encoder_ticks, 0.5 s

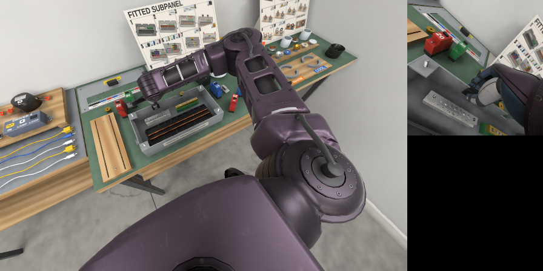R joints 90 29 -107 102 45 -68 92, 552 -47 907, 2 2 -100, 100 -6 2, 12, tips 13 26 104, 20 50 106, 5 51 105, -9 36 47, -19 36 43. Torso joints 661. Base. Camera 107 -34 1363, 41 -23 -88, -50 -87 0
3067,2377,829,3211,2564,1272,3089,12,13,26,104,20,50,106,5,51,105,-9,36,47,-19,36,43,661,0,0,2048

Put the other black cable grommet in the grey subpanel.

3066,2377,828,3211,2563,1273,3089,25,13,21,104,20,58,106,5,58,105,-8,34,54,-18,33,48,661,0,0,2048
